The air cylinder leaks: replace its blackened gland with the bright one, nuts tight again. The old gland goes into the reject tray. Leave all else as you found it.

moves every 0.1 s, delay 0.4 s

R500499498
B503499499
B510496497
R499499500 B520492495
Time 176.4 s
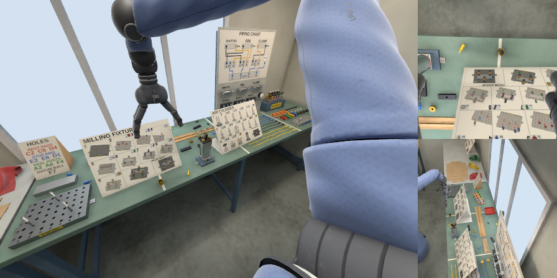C535 R447572382500600500412500453153t500408677i515590678m485590678e554462364

B530488493
B538485490
B543483488
B547481488
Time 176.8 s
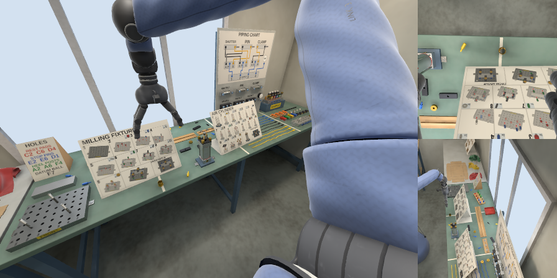C534 R447572383499600500412500453153t500408677i515590678m485590678e554463366

B548480488
B547481488
B544483489
B538485490
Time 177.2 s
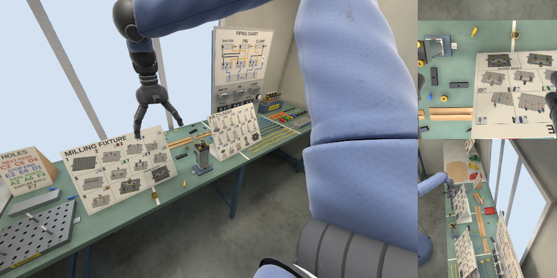C535 R447572383500600500412499453153t500408677i515590678m485590678e555463365

B530488492
B521492494
B511496497
hold
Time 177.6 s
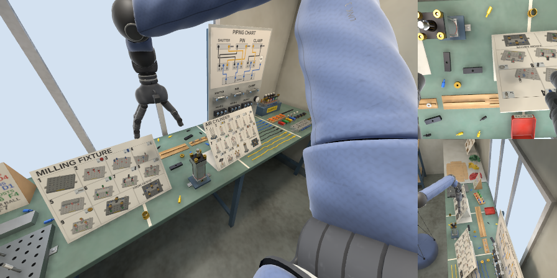C535 R447572382499600500412499453153t500408677i515590678m485590678e555462363

hold
hold
hold
R504502500500495500500t500501500i500499500m500499500
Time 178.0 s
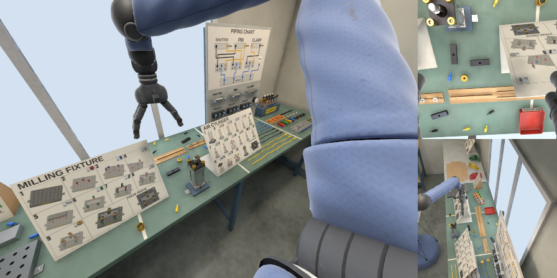C535 R447572381499600500412499453153t500408677i515590678m485590678e555462363

R508503497500490499500t500510500i500490500m500490500
R512504495500485499500t500512500i500488500m500488500
R514505495500483500500t500511499i500489499m500489499
R516507495500482500500t500508499i500490499m500490499e515501499
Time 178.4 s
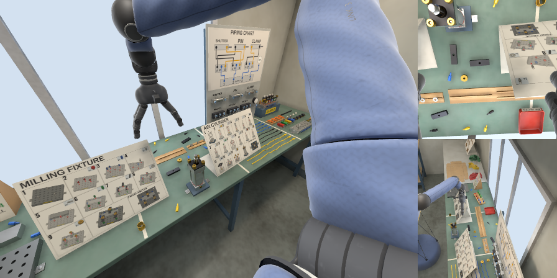C535 R447573382500600500413500451153t500408677i515590678m485590678e555462364

R516507496500481500500t500506500i500489500m500489500e514500499
R515506496500481500500t500506500i500488500m500488500e513501499
R514506496500482500500t500506500i500488500m500488500
R515507495500482500500t500507500i500488500m500488500
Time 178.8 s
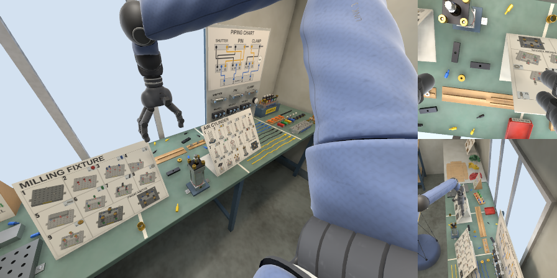C535 R453575381500600500427500431130t500423677i515575678m485575678e560462364

R516507495500482500500t500508500i500488500m500488500
R516506495500482500500t500509500i500488500m500488500
R515506495500481500500t500509500i500495500m500495500
R514506496500481500500t500509500i500496500m500496500e514508504
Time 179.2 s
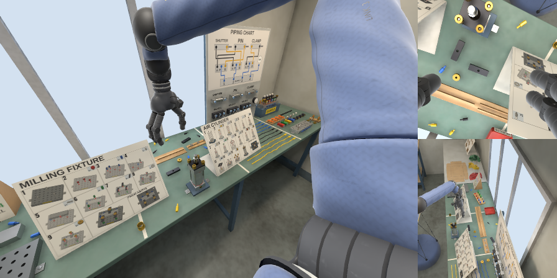C535 R460579380500600500449500414107t500431677i515560678m485560678e566463363

R515507496500482499500t500509500e515514509
R515507496500482499500t500498500i500499500m500499500e516514509
R516507496500482500500t500508499i500491499m500491499e516509504
R515506495500482500500t500503500i500499500m500499500
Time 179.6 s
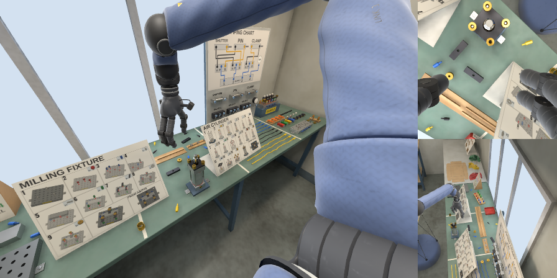C535 R466582378500600500474500403087t500441677i515550678m485551678e572464363

R515506494500482500500t500505500
R515506495500481500500t500502500
R515506496500481500500
R515507496500482500500e513503497
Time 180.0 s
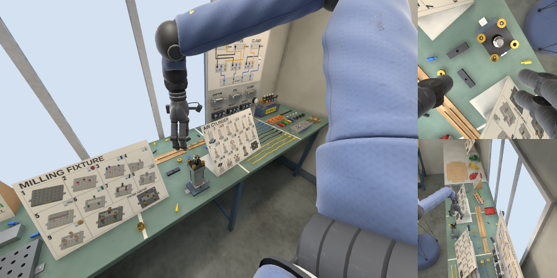C535 R473586377500600500501500400075t500448676i515545678m485545678e579468365

R515507496500482499500e513504498
R515506495500482499500e516513505
R515506495500482500500e519521510
R513506496500484500500e517518508
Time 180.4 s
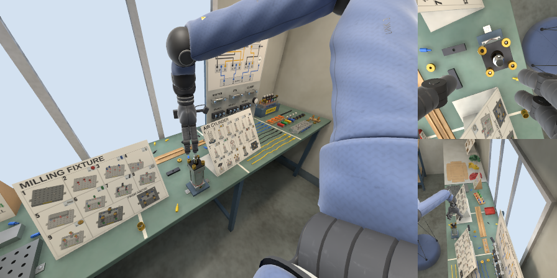C535 R480589376500600500528500404076t500450676i515548678m485548678e584469364

R510505497500488500500e512510503
R505501497500493500500e506504500
Re503502500
hold
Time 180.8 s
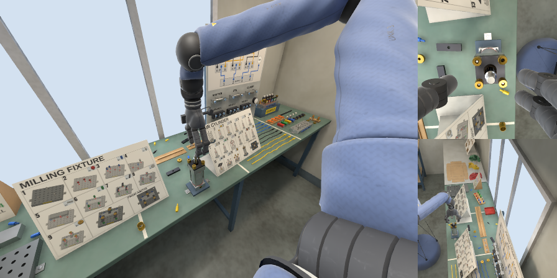C535 R486592375500600500552500415076t500450676i515548678m485548678e591475366

hold
hold
hold
hold
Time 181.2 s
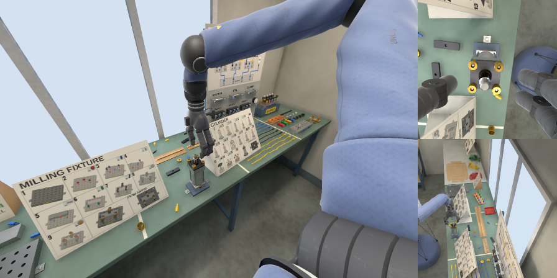C535 R487593374500600500557500418076t500450676i515548678m485548678e592476366

R499498497
hold
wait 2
R504507502
R509517506
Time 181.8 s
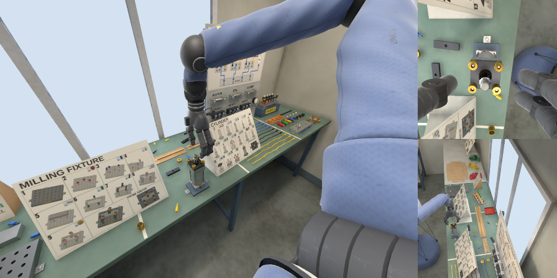C535 R487593374500600500557500418076t500450676i515548678m485548678e592476366

R513526509
R514530509
R509529505e504517509
R504523499501499499500
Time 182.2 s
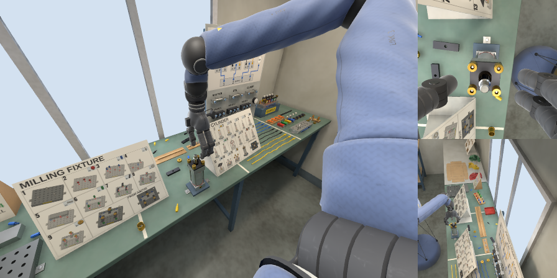C535 R489596376500600500557500418076t500450676i515548678m485548678e594478367

R505511490
R504503482501500500500
R488499475
R468499470e467491508
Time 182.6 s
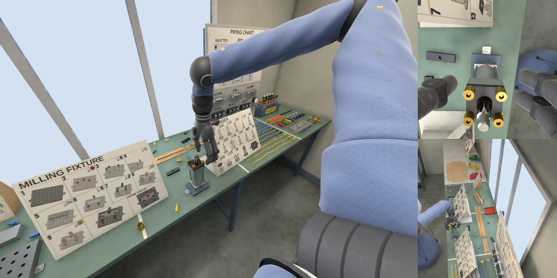C535 R493608378500600499558499418076t500450676i515548678m485548678e595484371

R454499465t500507500e451486509
R454498468t500511500e452488507
R460498494t500505500e465497507
R473499519t500510500e481505508
